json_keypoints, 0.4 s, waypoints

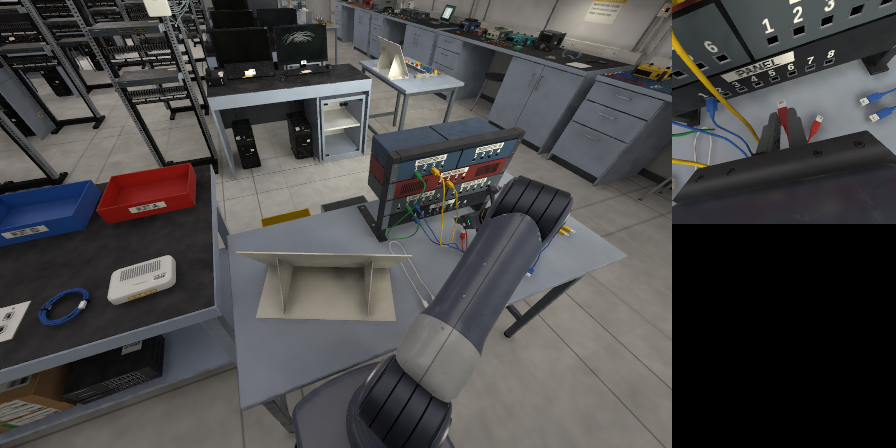R 491 -525 107, 70 -2 -71, -2 -100 1, 13. Base. Head -20 45. Camera 17 124 753, 66 -24 -71, -34 -94 0
{"arm": {"points": [406.4, -521.9, 192.0, 491.2, -508.1, 106.6, 490.6, -541.3, 107.1]}, "base": [0.0, 0.0, 0.000], "head": [-0.351, 0.785]}

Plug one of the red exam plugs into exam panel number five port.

{"arm": {"points": [441.4, -521.5, 177.4, 526.0, -513.2, 92.1, 525.8, -533.7, 92.4]}, "base": [-0.1, 0.0, 0.000]}
